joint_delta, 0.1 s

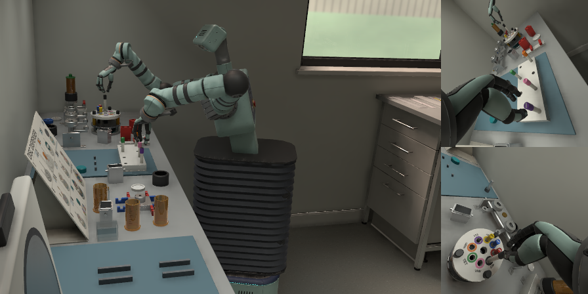R joints 83 23 -6 78 88 -127 40, 655 -96 195, 0 0 -100, 77 64 0, 8, tips 13 29 105, 20 49 105, 5 50 105. L joints 76 136 -74 132 147 -43 -30, 371 378 125, 1 -1 -100, -77 64 -1, 26, tips 13 -20 104, 21 -58 106, 5 -58 105. Torso joints 141. Base. Camera -25 2100 713, 6 -95 -32, -99 -8 6

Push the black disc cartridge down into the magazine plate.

R500500500501501499501499t500500499i500500500m500500500 L492492490502483512496499t500501500i500500500m500501500 B500500500
